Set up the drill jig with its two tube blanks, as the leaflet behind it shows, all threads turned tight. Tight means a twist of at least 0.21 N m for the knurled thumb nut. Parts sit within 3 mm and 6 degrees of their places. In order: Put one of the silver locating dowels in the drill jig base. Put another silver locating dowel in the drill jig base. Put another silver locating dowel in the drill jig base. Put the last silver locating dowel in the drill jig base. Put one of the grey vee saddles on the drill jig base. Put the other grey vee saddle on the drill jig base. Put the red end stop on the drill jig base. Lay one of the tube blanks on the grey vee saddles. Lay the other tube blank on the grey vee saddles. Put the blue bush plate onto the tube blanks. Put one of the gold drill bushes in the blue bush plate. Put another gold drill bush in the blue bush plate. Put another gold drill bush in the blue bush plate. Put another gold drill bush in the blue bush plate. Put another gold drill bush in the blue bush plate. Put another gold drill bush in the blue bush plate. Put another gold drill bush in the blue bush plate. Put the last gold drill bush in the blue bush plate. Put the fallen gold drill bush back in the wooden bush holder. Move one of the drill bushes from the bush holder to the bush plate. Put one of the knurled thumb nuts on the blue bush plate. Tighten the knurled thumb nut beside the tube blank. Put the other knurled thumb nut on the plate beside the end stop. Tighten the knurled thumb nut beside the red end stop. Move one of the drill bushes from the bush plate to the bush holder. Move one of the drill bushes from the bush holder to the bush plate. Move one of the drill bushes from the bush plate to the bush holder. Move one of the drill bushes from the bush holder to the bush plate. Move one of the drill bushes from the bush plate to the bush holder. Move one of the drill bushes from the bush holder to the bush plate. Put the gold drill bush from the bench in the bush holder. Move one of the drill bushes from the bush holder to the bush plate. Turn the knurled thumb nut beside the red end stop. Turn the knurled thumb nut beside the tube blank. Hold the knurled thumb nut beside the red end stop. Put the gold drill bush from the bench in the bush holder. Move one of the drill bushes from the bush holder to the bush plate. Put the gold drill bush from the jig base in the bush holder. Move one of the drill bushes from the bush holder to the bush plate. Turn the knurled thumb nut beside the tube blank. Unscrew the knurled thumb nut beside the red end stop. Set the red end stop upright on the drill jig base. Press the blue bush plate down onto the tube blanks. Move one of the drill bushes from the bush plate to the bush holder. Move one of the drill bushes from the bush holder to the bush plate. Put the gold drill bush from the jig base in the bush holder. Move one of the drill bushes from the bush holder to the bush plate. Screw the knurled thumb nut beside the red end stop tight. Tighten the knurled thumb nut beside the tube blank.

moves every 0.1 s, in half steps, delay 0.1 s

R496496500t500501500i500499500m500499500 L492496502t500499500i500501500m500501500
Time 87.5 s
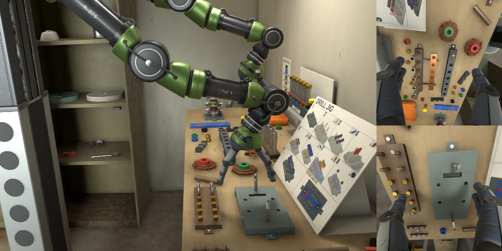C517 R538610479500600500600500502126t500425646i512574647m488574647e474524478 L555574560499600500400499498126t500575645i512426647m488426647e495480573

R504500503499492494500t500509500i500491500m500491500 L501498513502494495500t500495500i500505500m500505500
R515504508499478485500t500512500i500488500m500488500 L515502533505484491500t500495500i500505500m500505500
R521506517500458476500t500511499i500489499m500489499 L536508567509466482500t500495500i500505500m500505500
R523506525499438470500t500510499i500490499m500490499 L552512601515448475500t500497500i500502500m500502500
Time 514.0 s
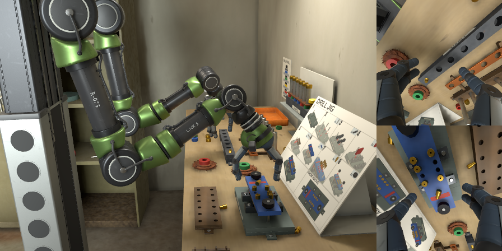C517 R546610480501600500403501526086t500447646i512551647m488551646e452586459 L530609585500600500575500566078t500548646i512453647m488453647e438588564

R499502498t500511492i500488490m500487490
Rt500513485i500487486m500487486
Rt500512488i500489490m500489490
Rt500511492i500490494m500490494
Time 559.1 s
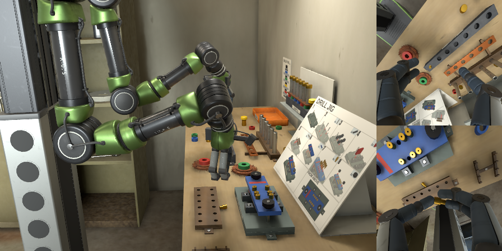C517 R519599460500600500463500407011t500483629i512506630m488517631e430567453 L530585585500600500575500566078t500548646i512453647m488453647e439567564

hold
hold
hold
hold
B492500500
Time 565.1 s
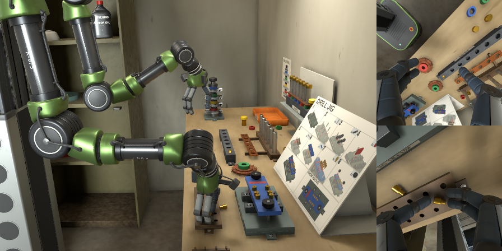C517 R510630460500600500462500407027t500477629i512521630m488522631e417563452 L508583584500600500575500566078t500548646i512453647m488453647e416563564

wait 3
R498492501
R497484499
R497476499
R497474499
R500472500
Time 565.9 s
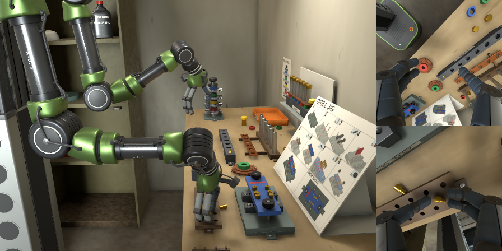C517 R509628460500600500462500407027t500477629i512521630m488522631e417563452 L508583584500600500575500566078t500548646i512453647m488453647e416563564

R500474500
R498480501
hold
R497494499
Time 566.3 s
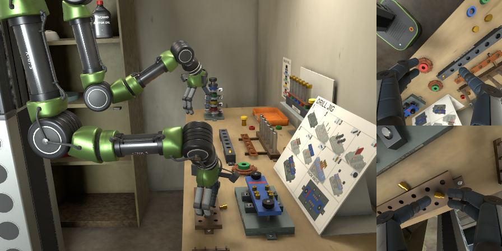C517 R510624460500600500462500407027t500477629i512521630m488522631e417563452 L508583584500600500575500566078t500548646i512453647m488453647e416563564

hold
hold
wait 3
R498496501500484500500m500499499
R496492502500466500500t500503499i500498499m500497498
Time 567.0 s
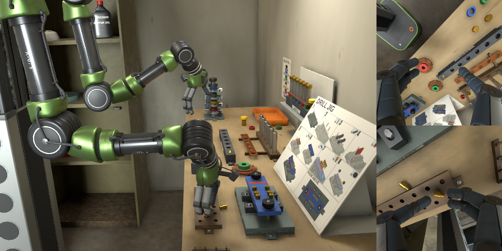C517 R509624460500600500462500407027t500477629i512521630m488522631e417563452 L508583584500600500575500566078t500548646i512453647m488453647e416563564

R494488501500442500500t500501500i500499500m500499499
R489488501500424500500t500502500i500498500m500498500
R487486500502412499500t500502501m500499501
R487486501501408497500t500501500m500499500
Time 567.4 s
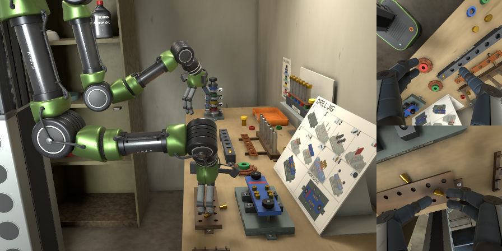C517 R509623460500600499485499401024t500479629i512520630m488520630e420563451 L508583584500600500575500566078t500548646i512453647m488453647e416563564

R504488503498408490500i500500501m500500501
R524492504495410480500i500499500
R547496506491412471500
R560498509487416464500t500500501m500499500
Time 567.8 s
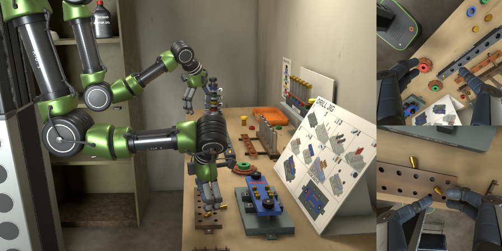C517 R509621460505600499533498406022t500480629i512519631m488519631e426562451 L508583584500600500575500566078t500548646i512453647m488453647e416563564

R562498510484416461500
R558498510482416462500
R549498510478414464500
R539496508476414467500
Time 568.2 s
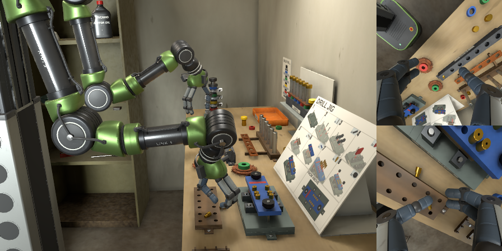C517 R519621461524597499569482430022t500480630i512519630m488519631e431561452 L508583584500600500575500566078t500548646i512453647m488453647e416563564

R528494509474412473500
R521494508472412478500
R515494508470410483500
R511494508467412487500
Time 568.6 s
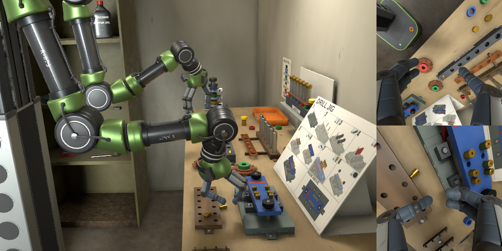C517 R525620462540592501588462471022t500480630i512519630m488519631e432561453 L508583584500600500575500566078t500548646i512453647m488453647e416563564

R504494509468410493500
R500496504466412498500
R493498503465412505500
R485498501465412510500
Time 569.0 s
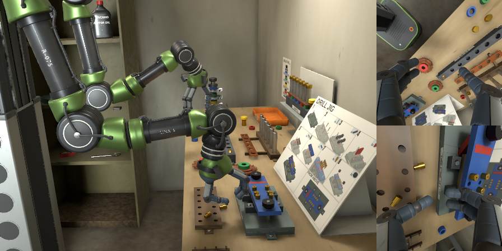C517 R527620464543590506588457521022t500480630i512519630m488519631e432561455 L508583584500600500575500566078t500548646i512453647m488453647e416563564

R476498500466412516500
R468498497468412522500
R458498495468414526500
R448496493471416532500
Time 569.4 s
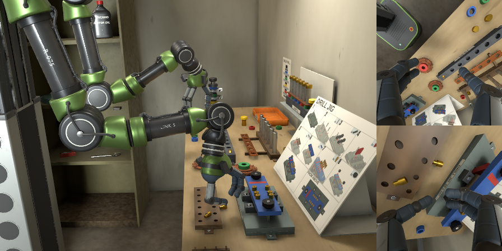C517 R524620464534594507570470565022t500480630i512518630m488519631e432561456 L508583584500600500575500566078t500548646i512453647m488453647e416563564

R436496490472416535500
R429496489477418540500
R436498490480416534500
R453500494484414527500
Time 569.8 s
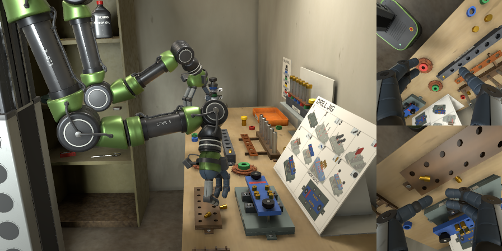C517 R515619463514599504537491593022t500480630i512518630m488519631e429561457 L508583585500600500575500566078t500548646i512453647m488453647e416563564

R476502496490412516500
R495504498494412510500
R504506498497420504500
R506508499498430501500
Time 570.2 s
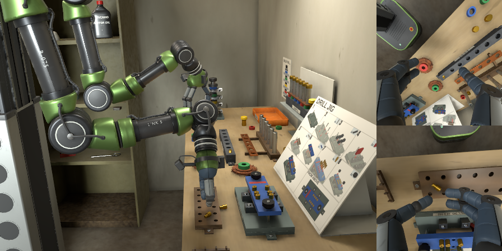C517 R509620462501600501492500600022t500480630i512518630m488519631e424562456 L508583585500600500575500566078t500548646i512453647m488453647e416563564

R504512500500448500500
R502514499499464498500
R500512500
hold
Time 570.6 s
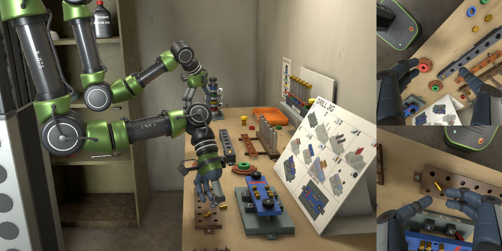C517 R510621462500600500461500592022t500480630i512518630m488519631e420563455 L508583584500600500575500566078t500548646i512453647m488453647e416563564

R498502501502496499500
hold
hold
R497498499500500500500
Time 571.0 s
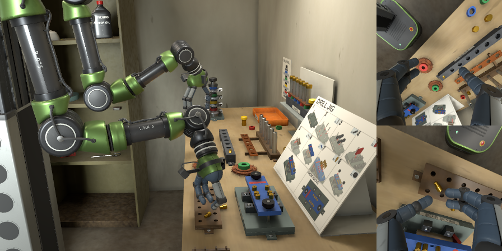C517 R510623462500600500457500590022t500480630i512518630m488519631e419563455 L508583585500600500575500566078t500548646i512453647m488453647e416563564

R497500499
R497508499
R497516499
R497524499
R497526499
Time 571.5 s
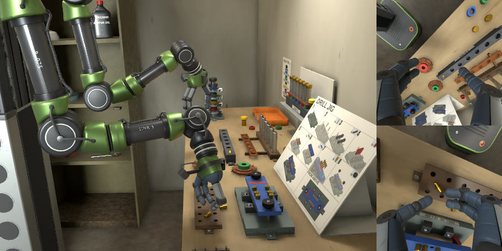C517 R510624462500600500457500590022t500480630i512518630m488519631e419563455 L508583584500600500575500566078t500548646i512453647m488453647e416563564

R497528499
R497526499
R498520501
R498514501
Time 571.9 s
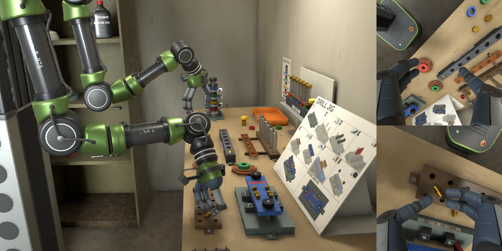C517 R510628462500600500457500590022t500480630i512518630m488519631e419563455 L508583584500600500575500566078t500548646i512453647m488453647e416563564

hold
hold
hold
hold
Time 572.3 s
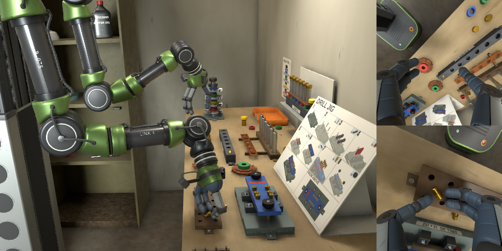C517 R510630462500600500457500590022t500480630i512518630m488519631e420563455 L508583584500600500575500566078t500548646i512453647m488453647e416563564

R497500499
hold
hold
R497500499
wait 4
Rt500506500i500495501m500495500
hold
Rt500505500i500495500m500495500
Rt500505500i500494500m500494500
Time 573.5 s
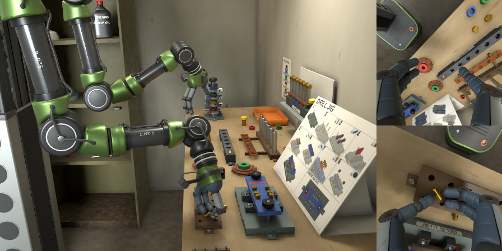C517 R510630462500600500457500590014t500484630i512515631m488515631e420563455 L508583584500600500575500566078t500548646i512453647m488453647e416563564

Rt500505500i500494500m500495500
R500500500t500505500i500495500m500494500
Rt500500499i500500499m500494499
Rt500501499i500498498m500497499
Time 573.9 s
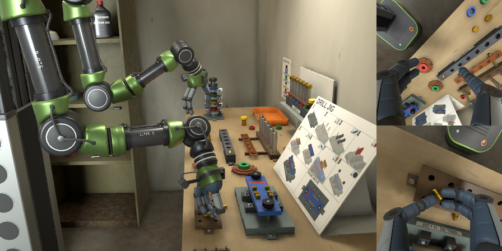C517 R510630462500600500457500590005t500488630i512511632m488509631e420563455 L508583584500600500575500566078t500548646i512453647m488453647e416563564

Rt500503498i500496498m500500499
Rt500505498i500495498m500500499
R497500499
hold
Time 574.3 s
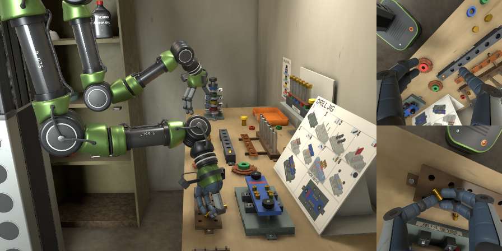C517 R510630462500600500457500590003t500489629i512511631m488507630e420563455 L508583584500600500575500566078t500548646i512453647m488453647e416563564

hold
hold
hold
hold
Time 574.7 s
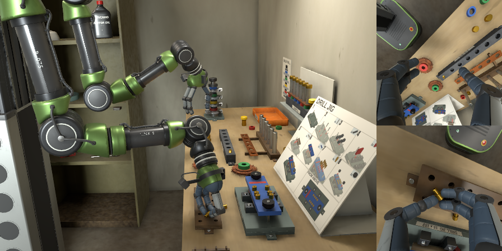C517 R510630462500600500457500590002t500489629i512511631m488506630e420563455 L508583585500600500575500566078t500548646i512453647m488453647e416563564

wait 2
R497492499
R498484501
R498478501
R500474500
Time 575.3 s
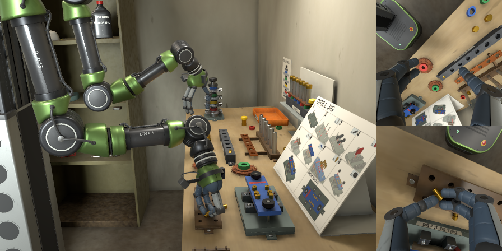C517 R510630462500600500457500590002t500490629i512512631m488506630e419563455 L508583585500600500575500566078t500548646i512453647m488453647e416563564

hold
R499488498500502500500
hold
hold
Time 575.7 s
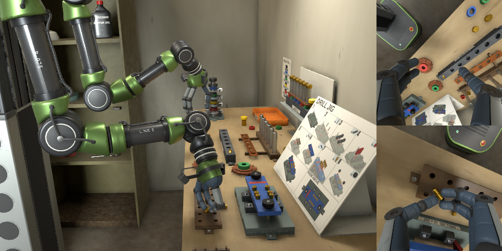C517 R510626462500600500457500590002t500490629i512512632m488506630e419563455 L508583584500600500575500566078t500548646i512453647m488453647e416563564

hold
R497484499500508500500
R496474500500522500500
R491470500500546500500
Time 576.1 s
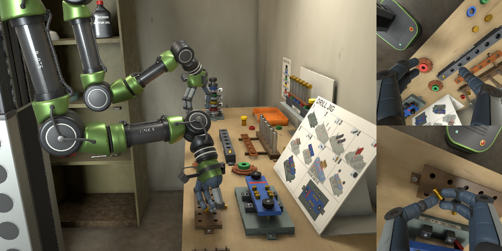C517 R510625462500600500459500591002t500490629i512512632m488506630e419563455 L508583584500600500575500566078t500548646i512453647m488453647e416563564

R484478499500568500500
R481486498499584498500
R485490496501592497500
R505496497506594489500
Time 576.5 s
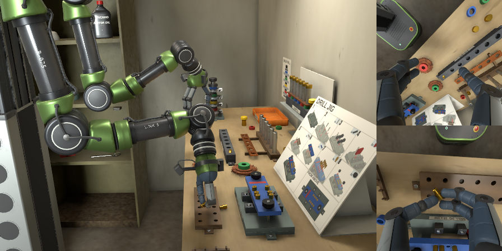C517 R508622462501600500486500599002t500490629i512512632m488506630e422562456 L508583584500600500575500566078t500548646i512453647m488453647e416563564

R527500501512592479500
R547502502517588470500t500502499i500494497
R554504501520586466500
R554504501524586467500
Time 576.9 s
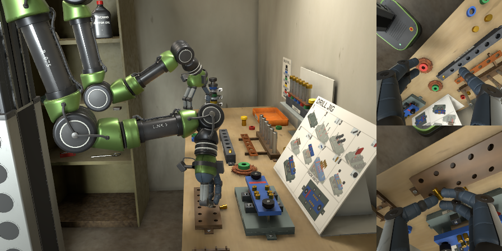C517 R513622462513599503539492592002t500490629i512511632m488506630e428562456 L508583585500600500575500566078t500548646i512453647m488453647e416563564

R547504500527588468500
R537502498528590471500
R529502495529590477500
R517500494530590484500
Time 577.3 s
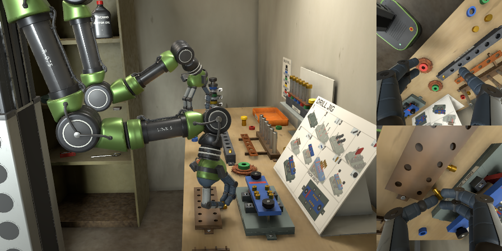C517 R520623462532595506573472562002t500490629i512511632m488506630e430561456 L508583584500600500575500566078t500548646i512453647m488453647e416563564

R510500493532592487500
R498498492532592492500
R491498491531592496500
R480498490530592503500
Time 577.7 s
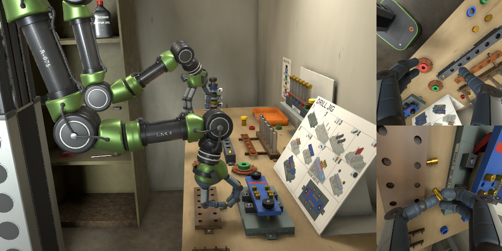C517 R522623461541591503590459516002t500490629i512511632m488506630e430561454 L508583584500600500575500566078t500548646i512453647m488453647e416563564

R470498488530592508500
R460498486530592512500
R452498483528592518500
R444500480526590523500
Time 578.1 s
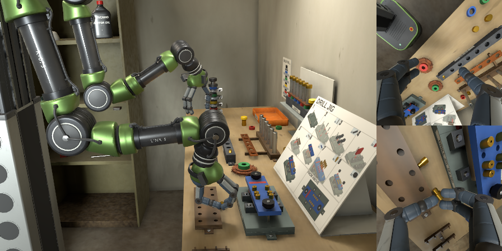C517 R518623459538593499587464466002t500490629i512511631m488506630e427562453 L508583584500600500575500566078t500548646i512453647m488453647e416563564

R436500477526590527500
R430500478523588531500
R424502479522588536500
R421502482517586541500
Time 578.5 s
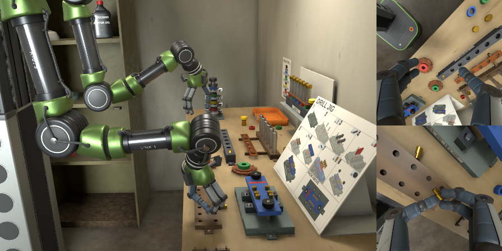C517 R508623456523597497564483425002t500490629i512511631m488506630e421563452 L508583584500600500575500566078t500548646i512453647m488453647e416563564

R422504486515586542500
R448506489510588531500
R474508492509592518500
R499510494503594507500
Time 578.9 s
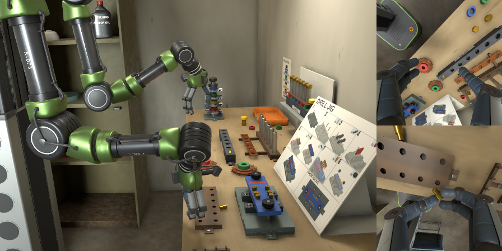C517 R498624454502600499525498403002t500490629i512511631m488506630e416563451 L508583584500600500575500566078t500548646i512453647m488453647e416563564

R506512495503592501500
R509512496500584500500
R507512497501570497500
R504520498499550498500
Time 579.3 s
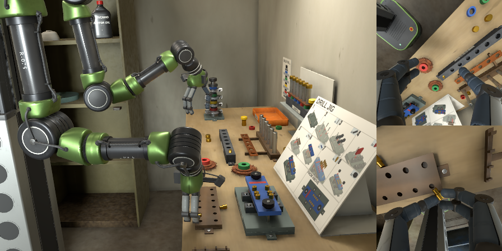C517 R499626453500600500478500403002t500490629i512511631m488506630e411563452 L508583584500600500575500566078t500548646i512453647m488453647e416563564

R500526500
R498524501500514500500
hold
hold
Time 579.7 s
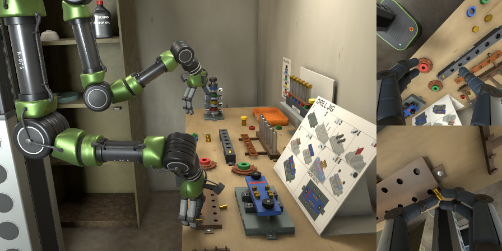C517 R499629453500600499461500408002t500490629i512511631m488506630e408563453 L508583584500600500575500566078t500548646i512453647m488453647e416563564

hold
hold
Rt500501500i500497498
Rt500501500i500499500
Rt500498500i500502500m500502500
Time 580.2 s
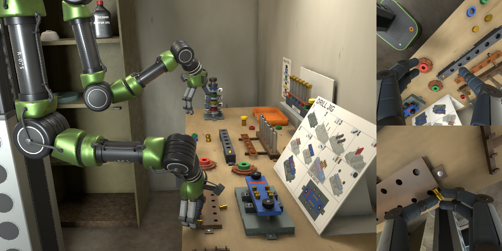C517 R499630453500600500461500408002t500489630i512511631m488506630e408563453 L508583584500600500575500566078t500548646i512453647m488453647e416563564

Rt500497500i500503500m500503500
Rt500496500i500504500m500505500
Rt500492500i500508500m500510501
Rt500491500i500505499
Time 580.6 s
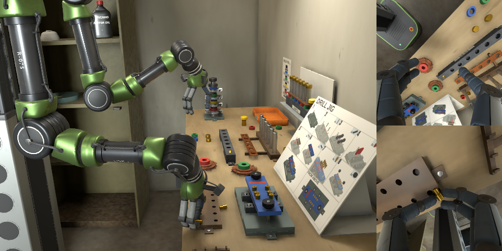C517 R499630453500600500461500408009t500486629i512515632m488510630e408563453 L508583584500600500575500566078t500548646i512453647m488453647e416563564

Rt500492500
Rt500494500m500503500
hold
Rt500499500
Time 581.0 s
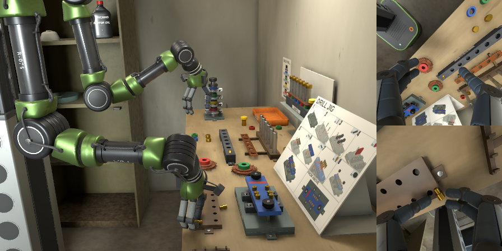C517 R499630453500600500461500408024t500477629i512519631m488518630e408563453 L508583584500600500575500566078t500548646i512453647m488453647e416563564

hold
Rt500501500
Rt500502501
R497494499t500503500
R497488499
R497480499t500502500
R498474501
R498472501
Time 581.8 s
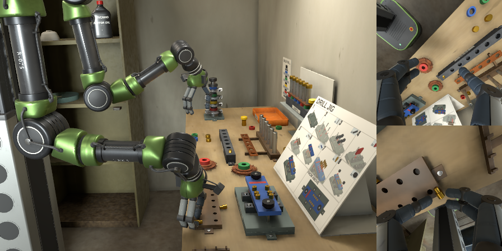C517 R499629453500600500461500408022t500480629i512519631m488518630e408563453 L508583584500600500575500566078t500548646i512453647m488453647e416563564

R498472501
R500476500
hold
hold
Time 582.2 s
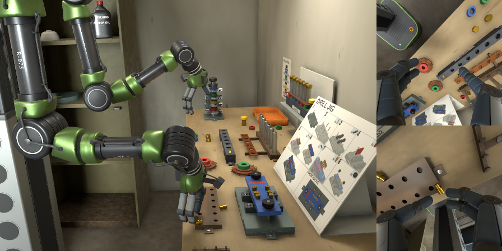C517 R499625453500600500461500408021t500480629i512519631m488518630e407563453 L508583584500600500575500566078t500548646i512453647m488453647e416563564

hold
R497498499
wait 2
Rt500498502i500502502m500503502
Rt500486512i500513511m500514511
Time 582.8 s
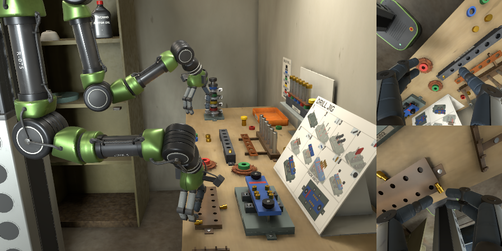C517 R499624453500600500461500408021t500480629i512519631m488518630e407563453 L508583584500600500575500566078t500548646i512453647m488453647e416563564

Rt500466517i500533517m500534517
Rt500454513i500542514m500542514
Rt500461504i500536505m500536505
Rt500478499
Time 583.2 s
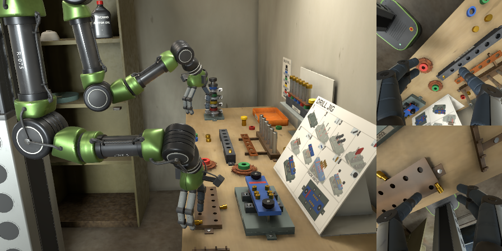C517 R499624453500600500461500408084t500448647i512549648m488549648e407563453 L508583584500600500575500566078t500548646i512453647m488453647e416563564

Rt500491498i500513498m500513498
hold
Ri500504499m500504499
R500494500499492503500t500508500i500491500m500491500
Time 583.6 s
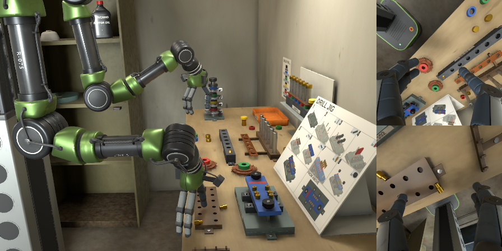C517 R499624453500600500461500408126t500426645i512573647m488573647e407563453 L508583584500600500575500566078t500548646i512453647m488453647e416563564

R500486500500478509500t500512500i500488500m500488500
R500478500497460517500t500512500i500490500m500489500
R501470502496444524500t500511499i500490499m500490499
R508466503492438526500t500511500i500490500m500489500
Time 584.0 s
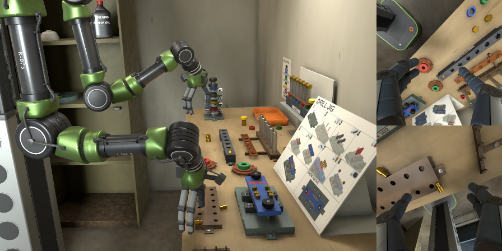C517 R499623453498600499466499406111t500435646i512564647m488563647e411563452 L508583584500600500575500566078t500548646i512453647m488453647e416563564

R518466505489436523500t500512500i500490500m500489500
R540468510482438513500t500512500i500489500m500488500
R572470517475438499500t500512500i500489500m500489500
R592472525468434484500t500512500i500489500m500488500
